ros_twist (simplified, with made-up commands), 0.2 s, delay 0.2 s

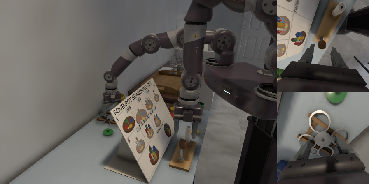R 567 -339 45, -1 1 -100, 97 26 0, 81. L 287 58 146, 0 0 -100, -97 26 0, 56. Base. Camera 547 698 582, -11 -92 -37, -99 12 1

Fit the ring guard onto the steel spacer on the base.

right_twist: {linear: {x: 0.000, y: 0.002, z: -0.024}, angular: {x: 0.03, y: 0.02, z: -0.04}}
right_gripper: {position: 0.081}
left_twist: {linear: {x: 0.000, y: 0.000, z: 0.000}, angular: {x: 0.00, y: 0.00, z: 0.00}}
left_gripper: {position: 0.056}
cmd_vel: {linear: {x: 0.000, y: 0.000}, angular: {z: 0.00}}
